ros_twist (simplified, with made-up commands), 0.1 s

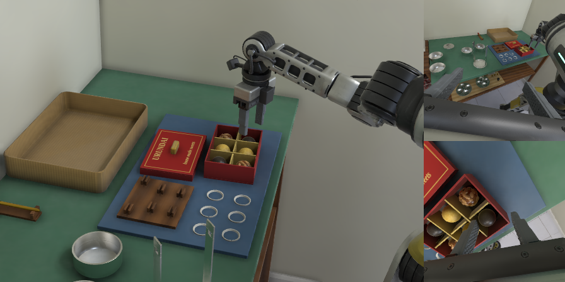R -77 -654 79, 0 0 -100, -98 -18 0, 60. L 271 91 385, 6 -91 -41, -100 -3 -8, 110. Base. Camera 941 270 878, -59 -61 -53, -74 67 5

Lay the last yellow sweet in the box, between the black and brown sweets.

right_twist: {linear: {x: 0.001, y: 0.005, z: -0.041}, angular: {x: 0.00, y: 0.00, z: 0.00}}
right_gripper: {position: 0.060}
left_twist: {linear: {x: 0.000, y: 0.000, z: 0.000}, angular: {x: 0.00, y: 0.00, z: 0.00}}
left_gripper: {position: 0.110}
cmd_vel: {linear: {x: 0.000, y: 0.000}, angular: {z: 0.00}}
